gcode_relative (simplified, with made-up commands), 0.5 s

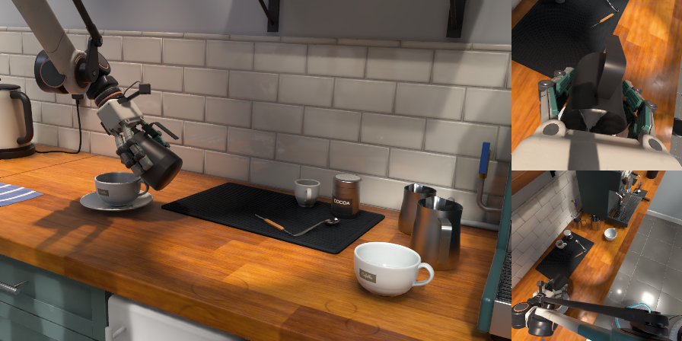R 493 581 117, 52 -37 -77, -57 -82 1, 87. Camera 391 -579 391, 27 93 -24, 96 -27 4

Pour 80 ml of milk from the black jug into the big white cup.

G91 G1 X-2.9 Y1.8 Z3.0 A-4.7 B-7.2 C0.4 S77.9
